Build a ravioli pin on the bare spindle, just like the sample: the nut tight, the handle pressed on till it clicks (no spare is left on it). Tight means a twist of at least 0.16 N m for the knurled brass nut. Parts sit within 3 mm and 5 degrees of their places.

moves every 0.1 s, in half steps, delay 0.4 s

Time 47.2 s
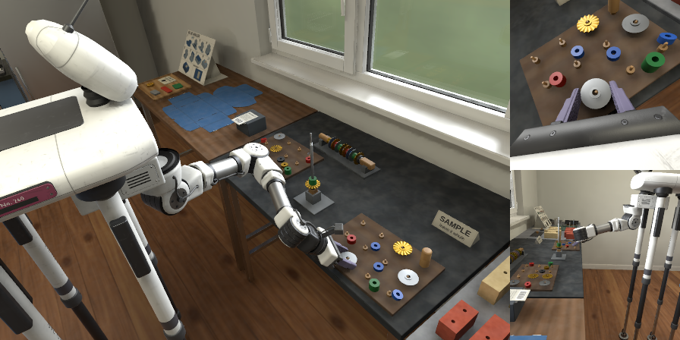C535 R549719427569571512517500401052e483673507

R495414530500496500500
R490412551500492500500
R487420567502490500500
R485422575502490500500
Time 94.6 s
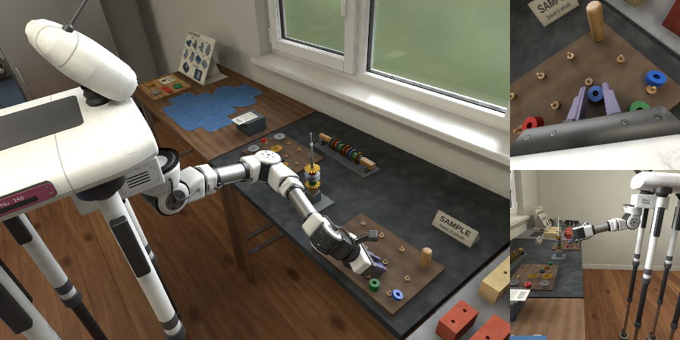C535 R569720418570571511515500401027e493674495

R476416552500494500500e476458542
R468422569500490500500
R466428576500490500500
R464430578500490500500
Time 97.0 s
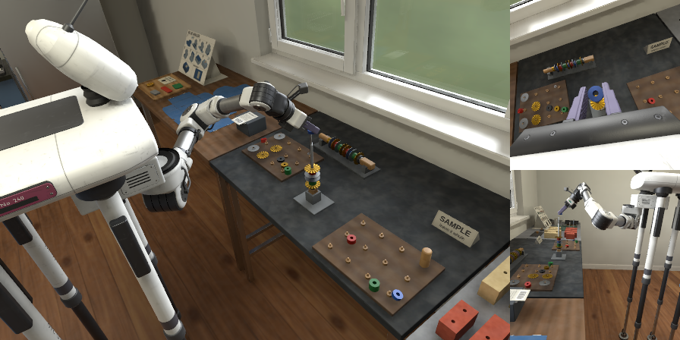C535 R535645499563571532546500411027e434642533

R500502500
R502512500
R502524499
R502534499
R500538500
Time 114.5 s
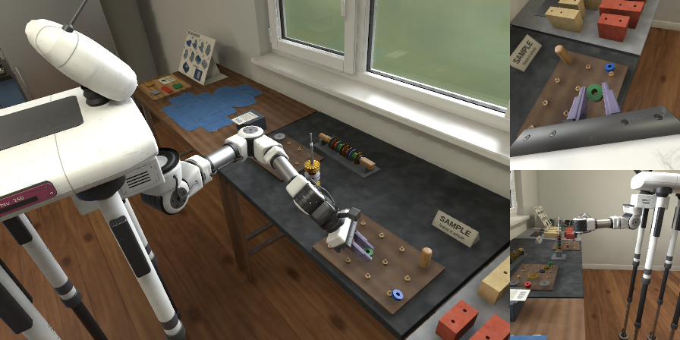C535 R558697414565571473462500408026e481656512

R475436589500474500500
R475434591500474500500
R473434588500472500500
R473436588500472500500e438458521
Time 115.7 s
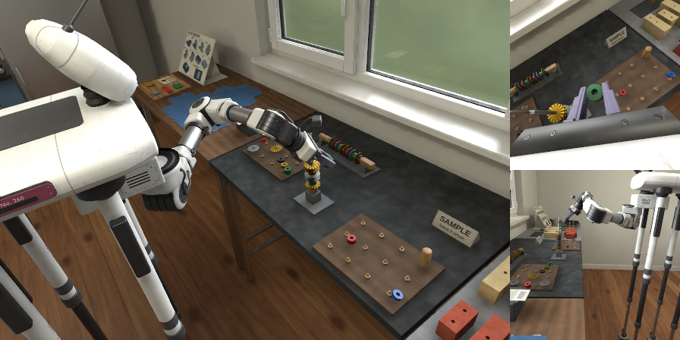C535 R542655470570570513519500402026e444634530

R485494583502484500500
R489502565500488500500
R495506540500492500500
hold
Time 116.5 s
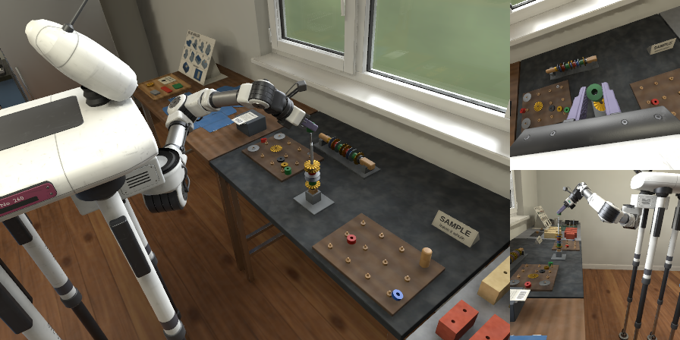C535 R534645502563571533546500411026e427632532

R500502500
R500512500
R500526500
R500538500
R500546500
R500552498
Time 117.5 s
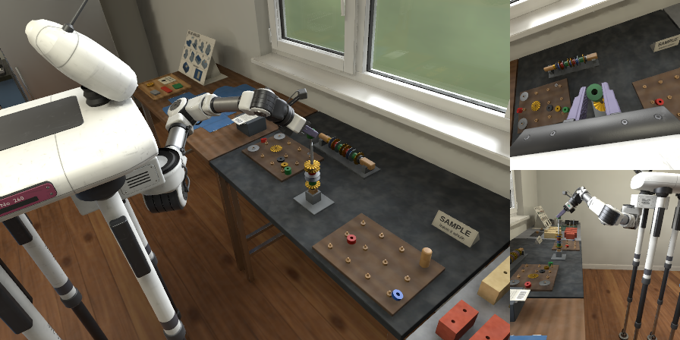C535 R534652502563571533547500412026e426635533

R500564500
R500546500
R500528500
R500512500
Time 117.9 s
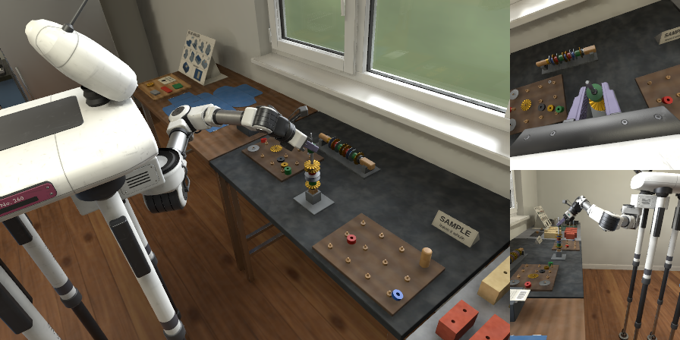C535 R534667502563571533547500412026e425643534

hold
hold
R500500500
R500500500500500500514
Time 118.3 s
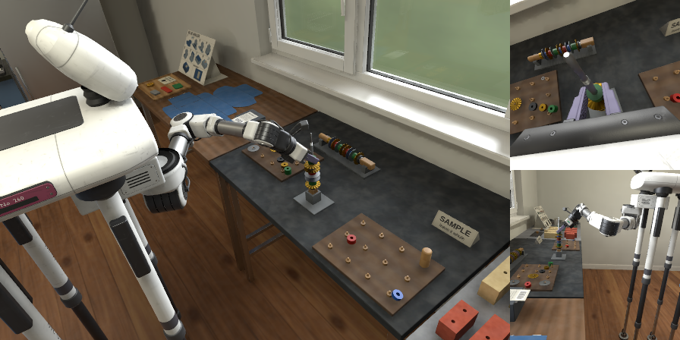C535 R534678502563570533547500412026e424649534

R500500500500500500510
hold
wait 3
R497498497
R482492490
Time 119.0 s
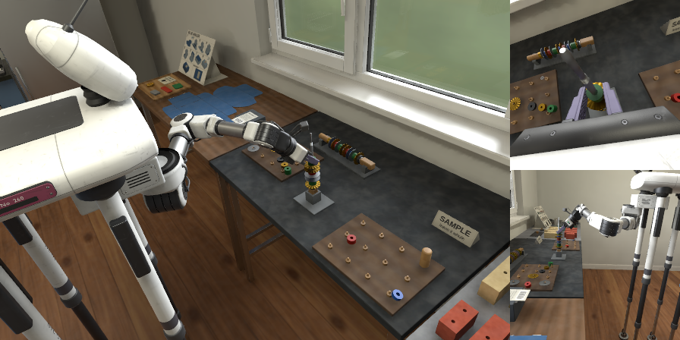C535 R534678502563571533547500412036e424649534

R460486485500500500528
R438486500500498500500
R425492524500494500500
R431510558500492500500
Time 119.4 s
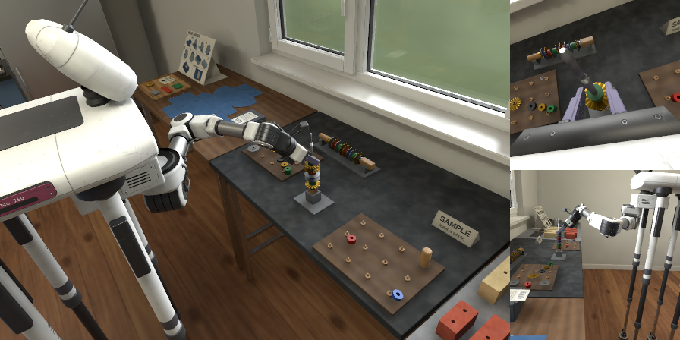C535 R534678502563571533547500412036e424649534

R448526584500490500500
R457534597498490500500
R457534597500490502500
R457532597500490500500e422522472
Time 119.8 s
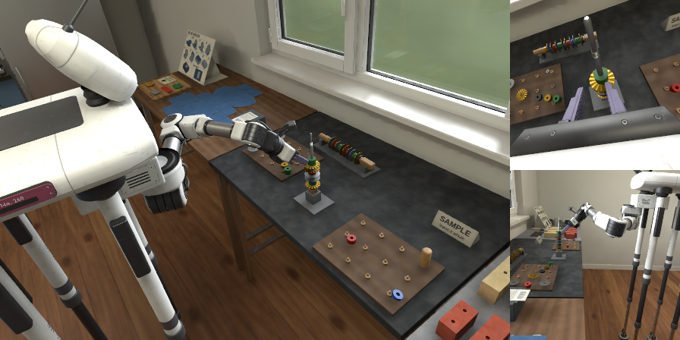C535 R522676502562570534548500412043e413649534

R457532597500490500500
R457532597500490500500
R457532597500490500500
R455534596500490500500
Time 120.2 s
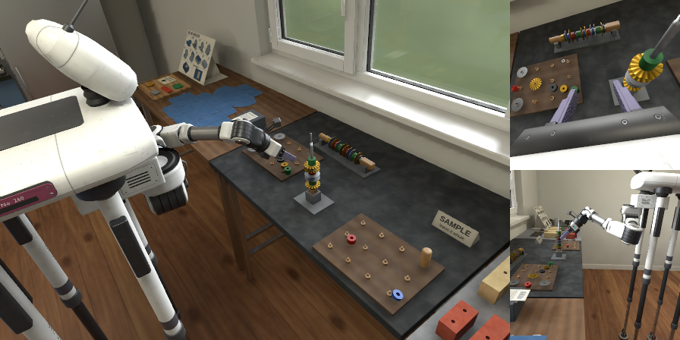C535 R512682521559571538554500416064e393656529

R455534596500490500500
R457532597500488500500
R457532597500488500500e479508485
R457534597500490500500
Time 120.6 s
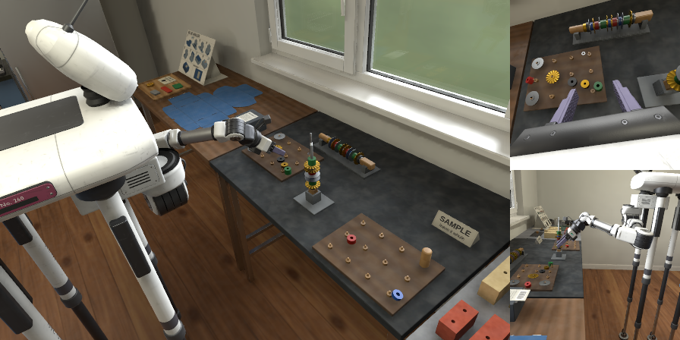C535 R503689542557571542560500420064e380661523

R455532596502490500500
R457532597500488500500
R458534595500488500500
R459538589500490500500
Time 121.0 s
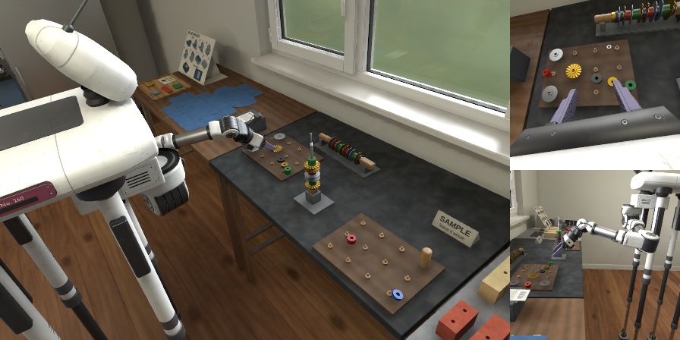C535 R494696563553571546566499425064e374664519

R463538582502492500500
R471532563502494500500
R480524541500496500500
R492514519
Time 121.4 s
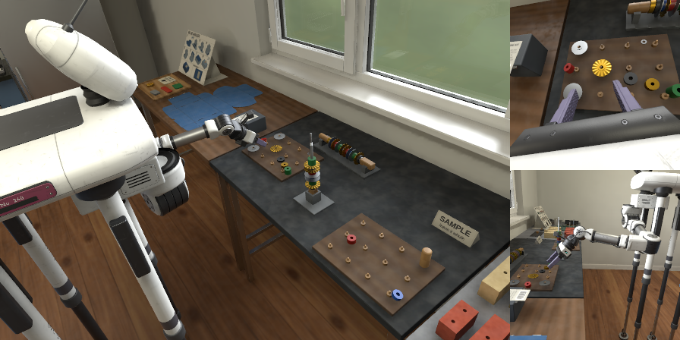C535 R485703583549571550572500430064e373667517

R499504506500498500500
hold
R500500500
hold
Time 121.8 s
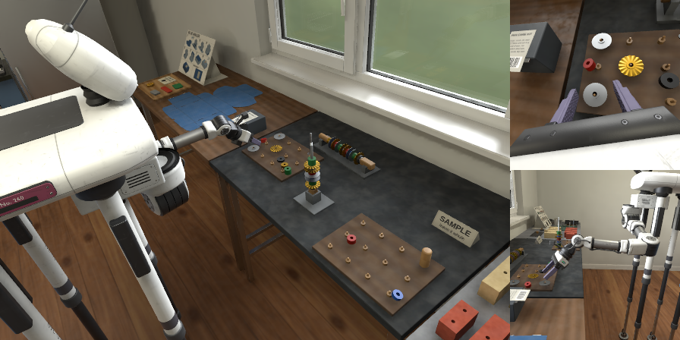C535 R479710597547571553575500434064e374670518

hold
hold
hold
hold
R501518502
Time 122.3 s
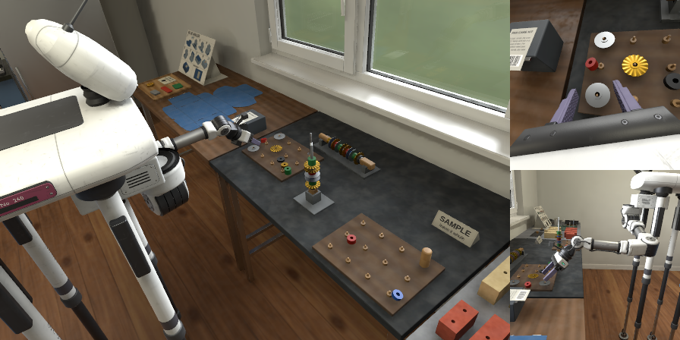C535 R478710598546571553575500434064e374670518

R505538505
R505544505
R503538503
R500522500
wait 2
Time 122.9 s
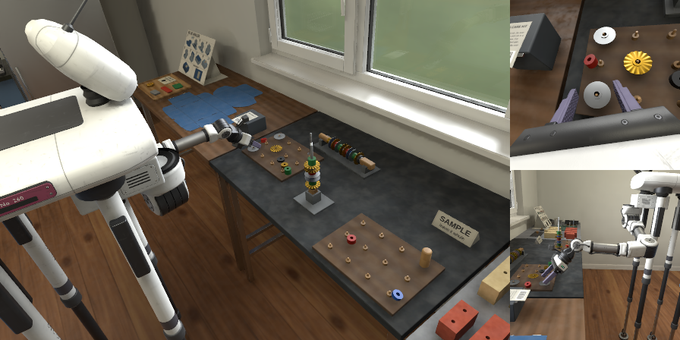C535 R479715598546571553575500434064e375672518

R500500500500500500484
hold
hold
hold
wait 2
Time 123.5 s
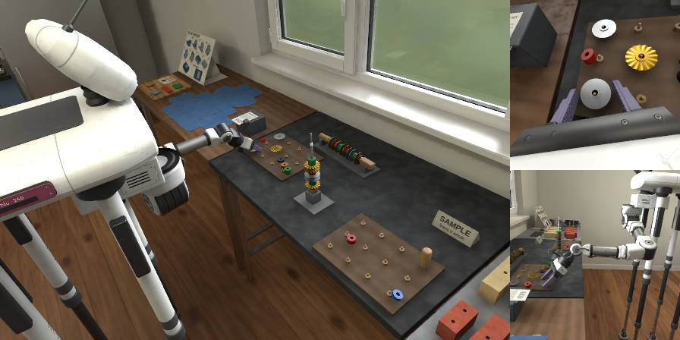C535 R479719598546571553575500434064e376675517

R500496500
R500476500e493480503
R501452496
R508430481500502500500
R519418463500504500500
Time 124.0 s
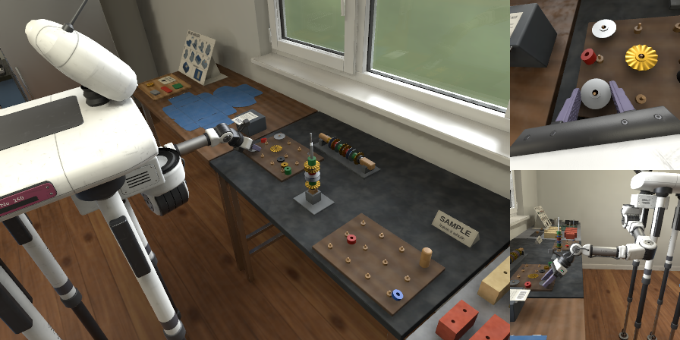C535 R479719598546571553575500434052e376675517

R530420441500506500500
R540432425500508500500
R544440416500510500500
R544440416500510500500
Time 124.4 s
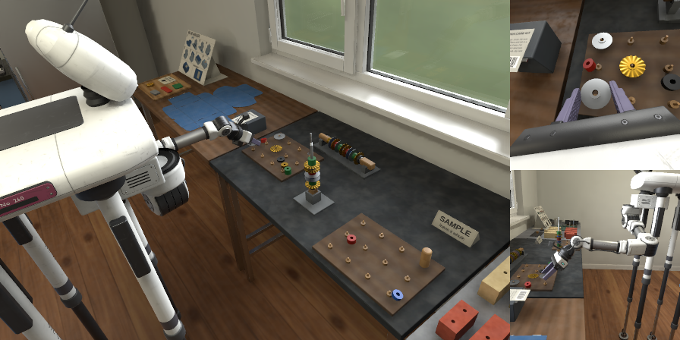C535 R480708596547571553575500434052e375670518

R544440416500510500500
R544438416500510500500e517458514
R544440416500510500500
R544440416500510500500
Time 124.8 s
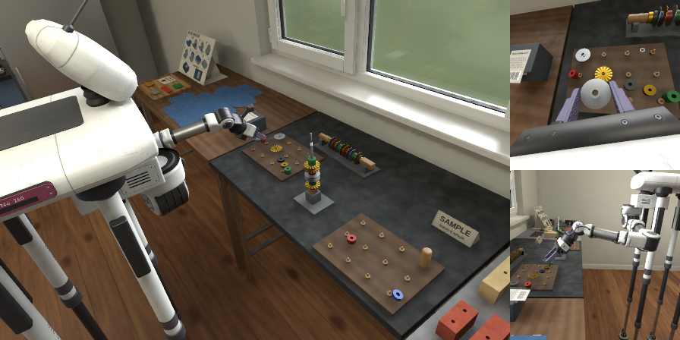C535 R488694580550571550571500429052e374663519

R544440418500510500500
R544440416500510500500
R544440416500510500500
R544440416500510500500
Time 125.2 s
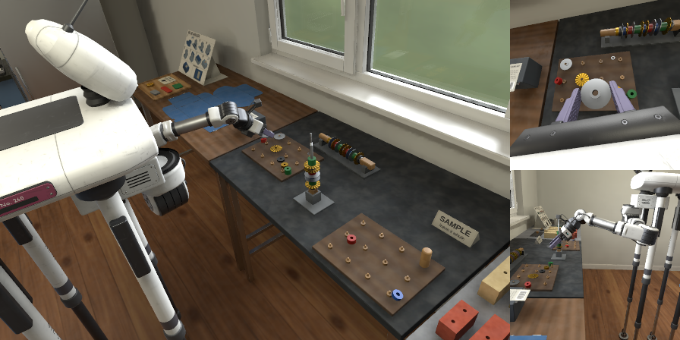C535 R498681562553570547566500425052e377655522

R544442416498510500500
R544442418498508500500
R544440416500508500500
R544440416500510500500e559442510
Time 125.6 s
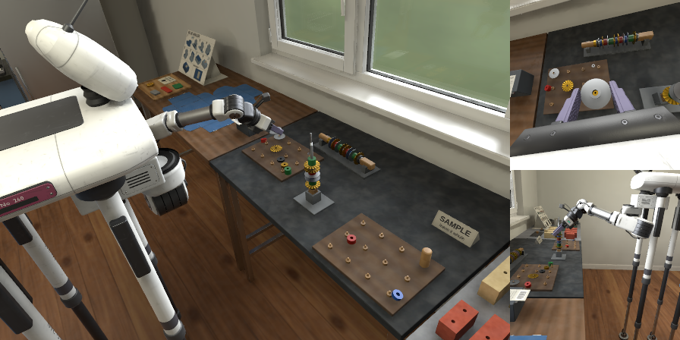C535 R507668544556570543560500420052e384647526

R546444416500512500500
R552452418500512500500
R560470419500510500500
R562486426500508500500
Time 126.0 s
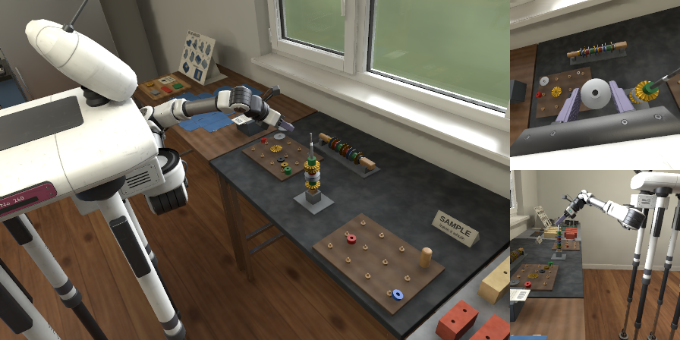C535 R516655526559571539555500417052e395637529

R552498444
R537504463500504500500
R521504482
hold
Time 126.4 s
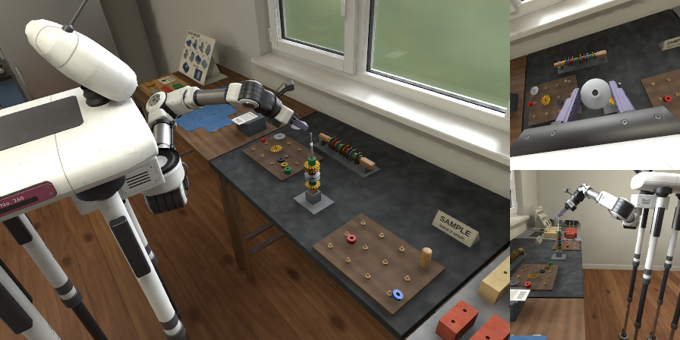C535 R527647509562571534549500413052e410626530

hold
hold
R500512500
R498524500
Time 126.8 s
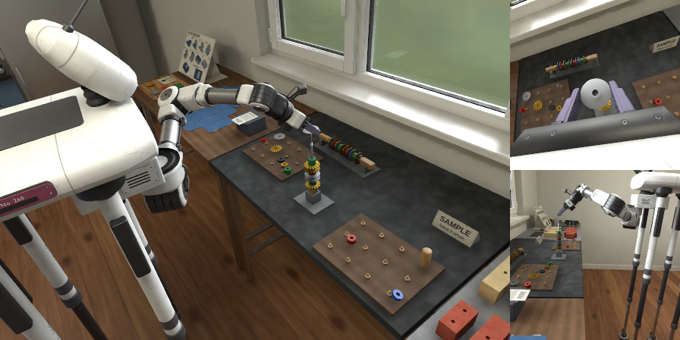C535 R534647502562571533547500412052e422622530

R498534501
R500538502
R502546500
R500554498
R500562498
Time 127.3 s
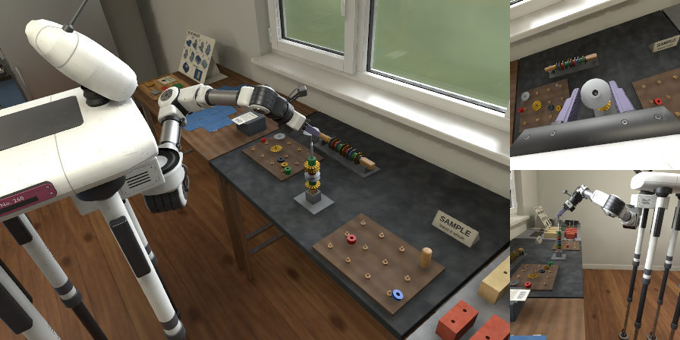C535 R534650502562571533547500412052e421623530

R500564500
R500558500
R498550500
R499536498
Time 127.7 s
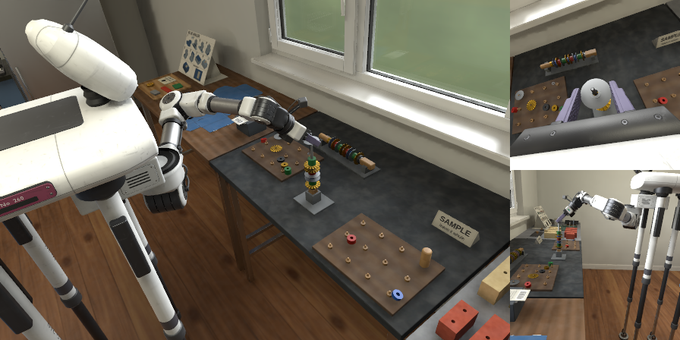C535 R534659502562571533547500412052e421628532

R500524500
R500512500
hold
hold
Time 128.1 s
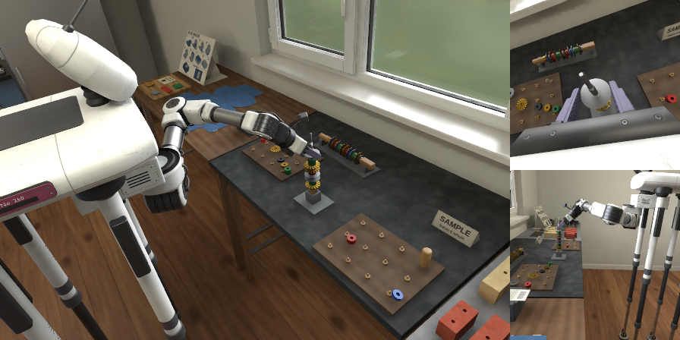C535 R534672502562571533547500412052e422634533

hold
R500500500500500500514
R500500500500500500510
hold
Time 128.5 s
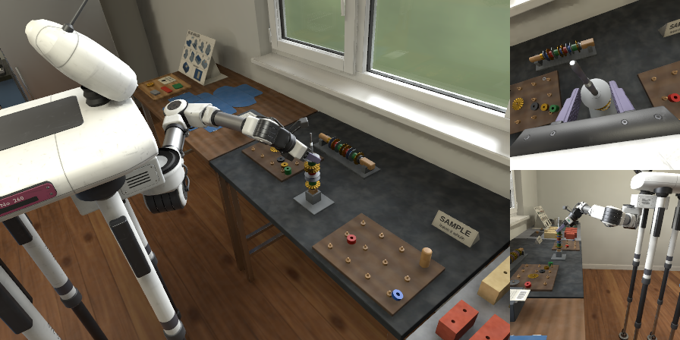C535 R534675502562571533547500412052e422636533

hold
R489496495
R469490485
R445484481500500500476
R424484491500498500500
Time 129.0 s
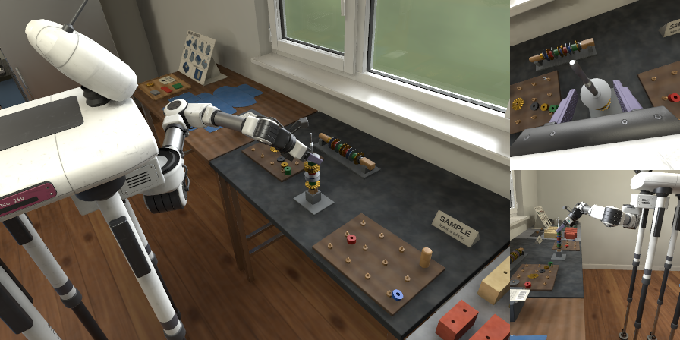C535 R534675502562571533547500412066e422636533

R426494520496492499500e414504490
R447514562492484500500e418518489
R466528593489480502500e431528488
R474534605491478502500e439532490
